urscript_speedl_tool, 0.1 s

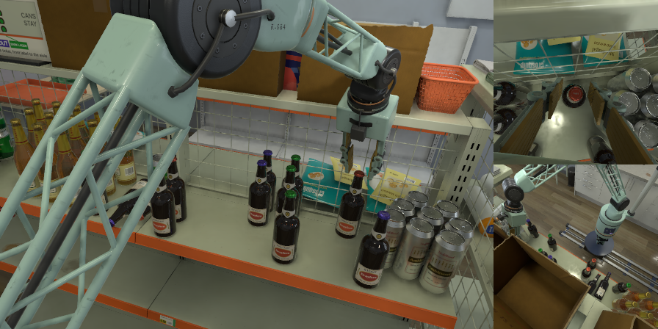R 335 462 834, 22 91 35, 85 0 -53, 52. Base. Camera 1668, 2 49 87, 100 -4 0

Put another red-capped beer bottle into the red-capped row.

speedl(in_tool([-0.021, 0.002, 0.050, -0.02, 0.03, -0.02]), a=5)
rq_move(180)
set_base([0.000, 0.000, 0.00])
